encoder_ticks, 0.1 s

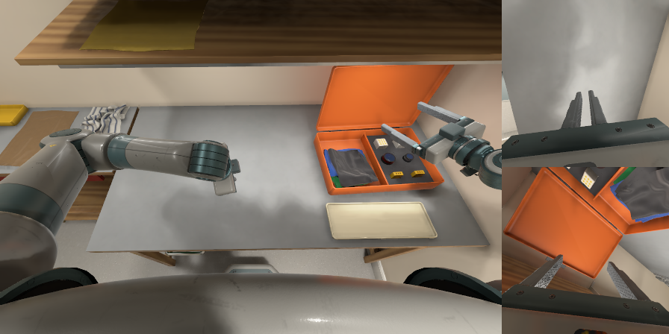R joints 103 93 -134 120 -44 -16 100, 584 -468 1081, 91 28 -32, -39 85 -37, 110. L joints 59 28 -87 136 38 -101 21, 454 62 954, 39 -8 -92, 91 21 37, 17. Torso joints 831. Base. Head 0 58. Camera 123 -2 1541, 53 0 -85, 0 -100 0
3214,3102,524,3416,1542,1866,3183,110,2716,2369,1055,3598,2477,895,2287,17,831,0,0,2048,2048,2709

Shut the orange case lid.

3224,3078,510,3410,1482,1782,3338,110,2713,2450,1077,3632,2506,924,2274,17,831,0,0,2048,2046,2708
